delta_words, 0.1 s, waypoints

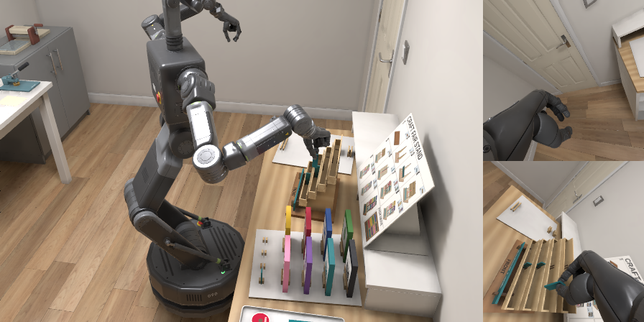R 251 874 1296, 20 98 -7, 55 -5 83, 0, tips 15 38 124, 17 52 126, 6 45 62, -10 43 56, -22 42 50. L -56 767 2171, 1 100 0, -94 1 -35, 16, tips 15 -31 124, 24 -62 126, 6 -63 125, -10 -40 66, -21 -39 60. Base. Camera 1128, -1 57 82, 100 1 0

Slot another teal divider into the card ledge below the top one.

R right 40 away 60 tipaway 1 ccw 13 tipright 1 open 1t501510497i502488495m500500500r500500500l500500500 L right 0 tipaway 0 close 1t500500500i500501499r500500500l500501500 B500500500
